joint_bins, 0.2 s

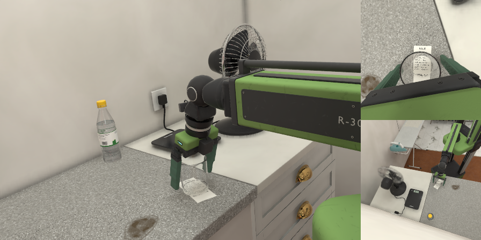R joints -39 8 0 -72 0, 522 379 41, 24 19 -95, 63 -78 0, 110. Torso joints 685. Camera -302 375 462, 95 2 -30, -2 -99 -12

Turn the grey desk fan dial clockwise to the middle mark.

128 128 128 128 128 255 130
